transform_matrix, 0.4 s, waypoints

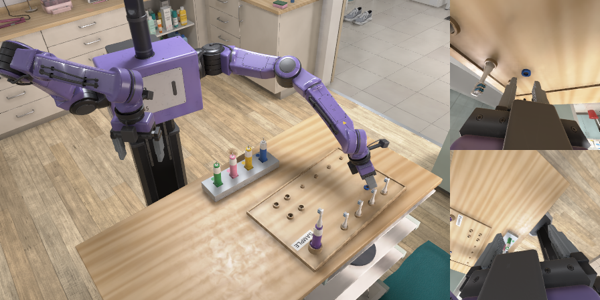R 475 -159 366, 0 0 -100, -57 -82 0, 94. L 642 560 47, 18 40 -90, -91 40 0, 34. Base. Camera 1244 -270 1004, -69 32 -65, 46 89 -5
right matrix: 0.823 -0.567 -0.004 0.475 -0.567 -0.823 -0.002 -0.159 -0.002 0.004 -1.000 0.366; gripper: 0.094
left matrix: -0.364 -0.914 0.178 0.642 -0.822 0.405 0.402 0.560 -0.439 0.000 -0.898 0.047; gripper: 0.034
base: 0.000 0.000 0.000

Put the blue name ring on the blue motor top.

left matrix: -0.362 -0.914 0.180 0.643 -0.822 0.405 0.402 0.559 -0.440 -0.002 -0.898 0.027
